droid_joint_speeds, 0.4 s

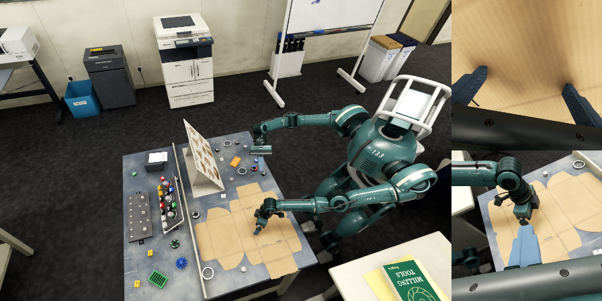R joints 62 38 -45 80 100 -74 134, 581 -134 1027, 20 76 -61, 97 -25 1, 0. L joints 66 -12 -43 16 37 -69 -13, 634 32 776, 14 -10 -98, 57 82 0, 110. Torso joints 387. Base. Camera 985 564 2009, -20 -65 -73, -96 28 1

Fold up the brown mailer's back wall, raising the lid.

[-0.04, 0.02, 0.00, 0.05, -0.02, 0.04, 0.02, 1.00, -0.50, 0.37, -0.09, 1.24, -0.13, -0.46, 0.43, 0.00, 0.000, 0.000, 0.000, 0.000]
